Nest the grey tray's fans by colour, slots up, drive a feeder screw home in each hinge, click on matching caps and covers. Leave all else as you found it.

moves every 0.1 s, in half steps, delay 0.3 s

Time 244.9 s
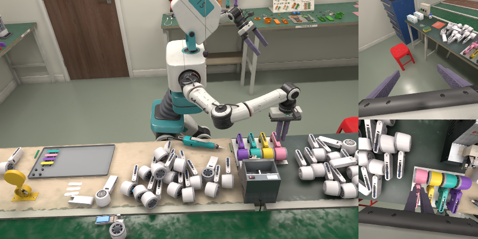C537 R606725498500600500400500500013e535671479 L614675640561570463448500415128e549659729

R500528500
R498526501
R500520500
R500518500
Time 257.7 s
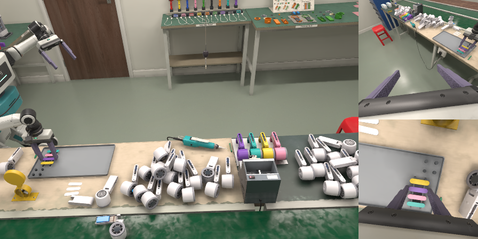C537 R319744502500600500400500499065e248676480 L320675633560570461446500416128e258659723

R498426501500498500500
R496430505500486500500
R493448507501474502500
R491468511501462502500e498482501
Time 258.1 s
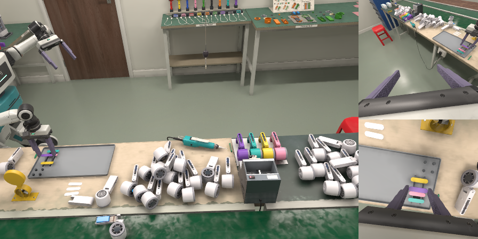C537 R319732503501600500400501499065e248673480 L320675633560570461446500416128e258659723

R487482513500454500500
R486488515498452501500
R487488513498452501500
R489488515500452500500
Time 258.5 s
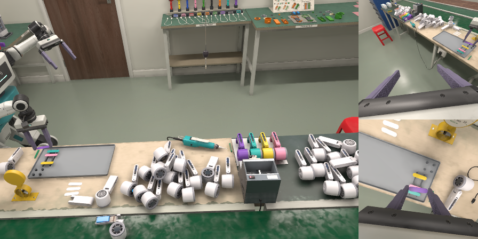C537 R318725504500600500403500477065e248670480 L320675633559570461446500416128e258659723

R489490515500454500500
R487490513501456502500
R491490511501462502500
R494494509500472500500
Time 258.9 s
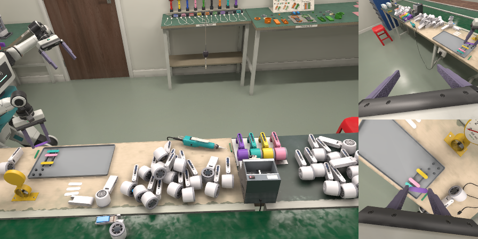C537 R314722508500600500420500440065e246669480 L320675633560570461446500416128e258659723

R496498505500482500500
R497498502
hold
R500500500
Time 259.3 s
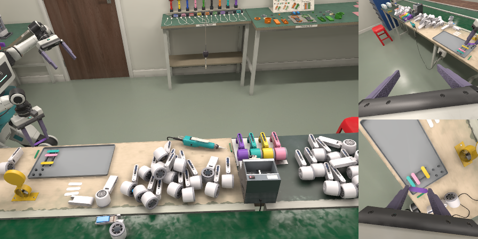C537 R313720510500600500435500424065e246669479 L320675633560570461446500416128e258659723

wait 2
B503500500
B507500500
B512500500
B516500500
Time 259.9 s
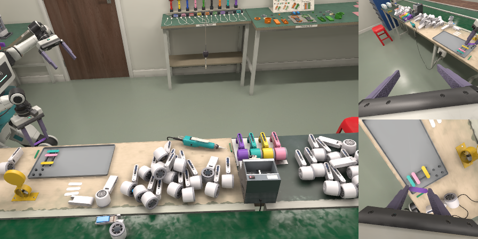C537 R313720510500600500436500423065e247669479 L320675633560570461446500416128e259660723

B521500500
B526500500
B531500500
B535500499
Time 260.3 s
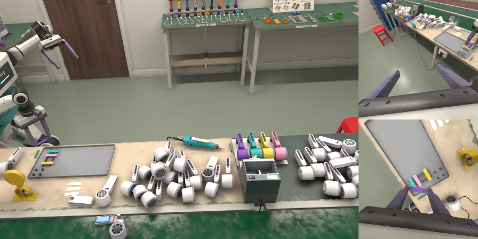C537 R317720510500600500436500423065e251669479 L325675633560570461446500416128e263659723

B539500499
B543500500
B547500500
B551500500
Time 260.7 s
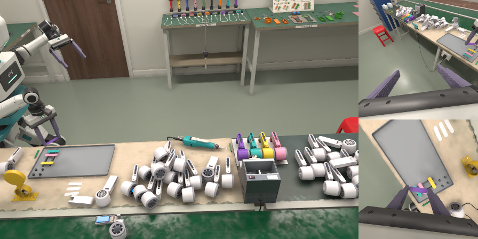C537 R332720510500600500436500424065e268669479 L340675633560570461446500416128e281659723

B554500499
B558500499
B561500499
B563500500
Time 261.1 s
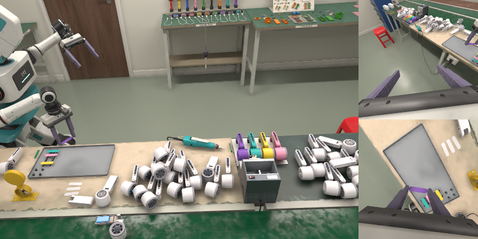C537 R353720510500600500436500424065e290669479 L361675633560570461446500416128e303659723

B565500500
B568500500
B570500499
B571500499
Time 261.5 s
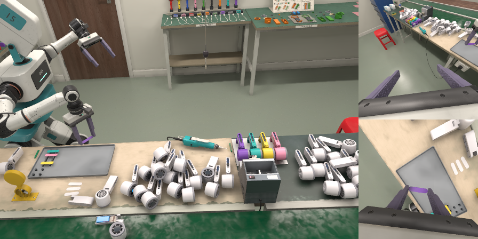C537 R380720509500600500435500424065e317669479 L388675632559570461445500416128e330659723

B573500499
B574500500
B574500500
B574500499
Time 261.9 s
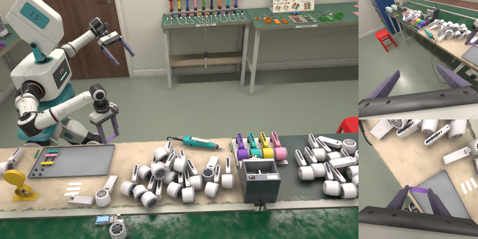C537 R407720509500600500435500424065e340669479 L415675632559570461445500416128e353659723

B575500499
B575500499
B574500500
B573500500
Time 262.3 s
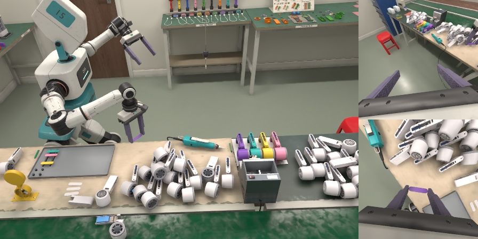C537 R443720508500600500435500424065e380669478 L451675631559570461445500416128e394659722

B572500499
B571500499
B569500499
B566500500
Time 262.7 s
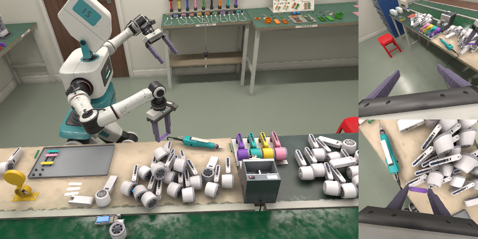C537 R475720508500600500435500424065e412669478 L484675631559570461445500416128e427659722

B564500500
B561500500
B559500499
B556500499
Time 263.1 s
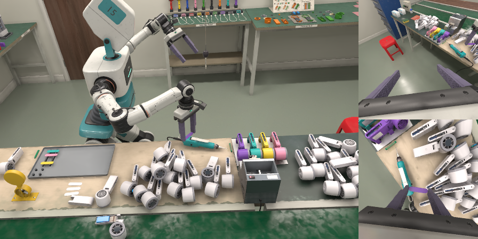C537 R501720507500600500435500424065e434669477 L510675630559571461445500417128e449659721

B552500499
B548500500
B544500500
B541500500
